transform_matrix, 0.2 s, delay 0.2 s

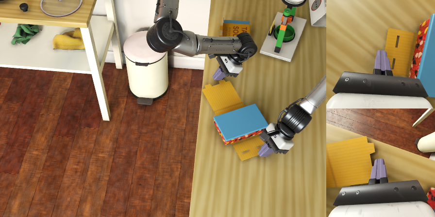R 315 -45 24, 20 -49 -85, -88 -47 6, 0. L 644 131 25, 31 -47 -83, -88 -47 -6, 0. Base. Camera 1450 -71 1354, -58 -10 -81, -13 99 -3
right matrix: 0.430 -0.880 0.201 0.315 -0.733 -0.471 -0.491 -0.045 0.527 0.063 -0.848 0.024; gripper: 0.000
left matrix: 0.360 -0.880 0.311 0.644 -0.746 -0.471 -0.471 0.131 0.561 -0.062 -0.826 0.025; gripper: 0.000
base: 0.000 0.000 0.000

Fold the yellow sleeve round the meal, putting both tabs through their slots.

right matrix: 0.427 -0.880 0.207 0.318 -0.734 -0.471 -0.490 -0.045 0.529 0.057 -0.847 0.021; gripper: 0.001
left matrix: 0.362 -0.880 0.307 0.642 -0.744 -0.472 -0.473 0.130 0.561 -0.057 -0.826 0.020
